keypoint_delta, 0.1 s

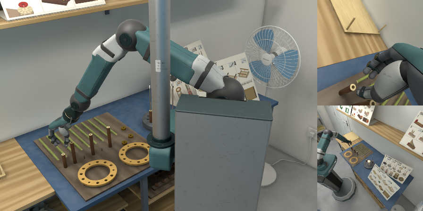R -413 778 1102, 0 100 0, -93 0 36, 28, tips 15 25 125, 24 68 126, 6 69 126. Base. Camera 1764, -1 48 88, 100 2 0

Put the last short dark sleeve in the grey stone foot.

R500506500t500500500i501499499m500500500
